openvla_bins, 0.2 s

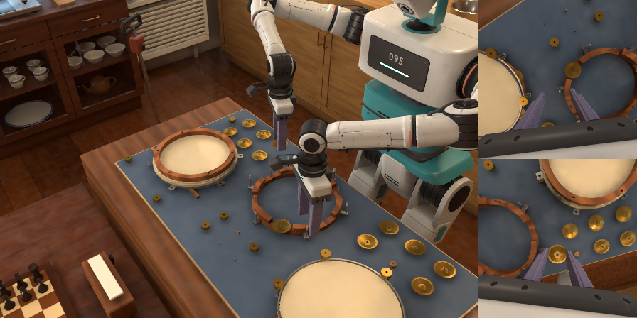R 125 -54 1446, 5 78 62, -15 -61 78, 46. L 174 154 1181, 5 78 62, -25 -59 77, 64. Base. Camera 953, -5 -78 -62

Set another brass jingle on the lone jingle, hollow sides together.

126 149 101 128 130 129 87 158 139 112 127 109 112 127 128 128 128
